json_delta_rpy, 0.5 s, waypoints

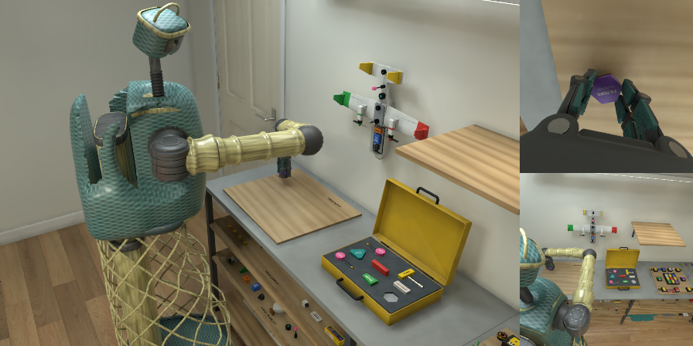R 601 361 84, 1 0 -100, 4 -100 0, 44. Base. Camera 81 -1703 1188, 17 87 -46, 98 -20 -2

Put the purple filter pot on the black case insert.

{"arm": {"position": {"x": 15.3, "y": -93.8, "z": 46.5}, "rotation": {"roll": 0.1, "pitch": 0.3, "yaw": -1.4}, "grip": 0.31}}
